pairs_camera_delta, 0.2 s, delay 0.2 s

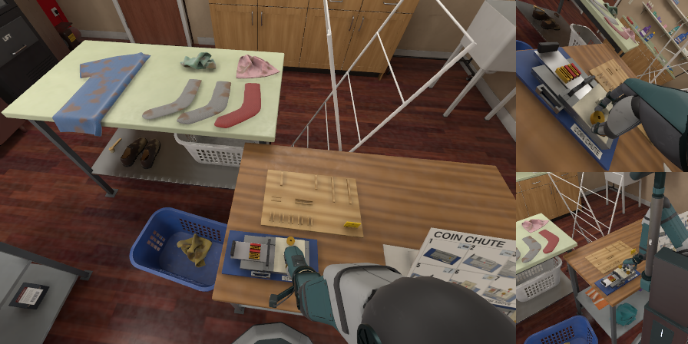R 99 296 714, 0 57 82, -5 -82 57, 11, tips 9 27 125, 21 61 126, 7 45 71. Base. Head 85 55. Camera 825, 0 -57 -82

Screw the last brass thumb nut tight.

position x=+0 y=+0 z=+0 rotation rx=+0.0 ry=-0.1 rz=+0.0 grip=+3 thumb thumb_x=+5 thumb_y=-2 thumb_z=+0 index index_x=-6 index_y=+5 index_z=+0 middle middle_x=+0 middle_y=+0 middle_z=+0 | base forward=+0 left=+0 turn_left=+0.0 | head pan=-0.1 tilt=+0.0
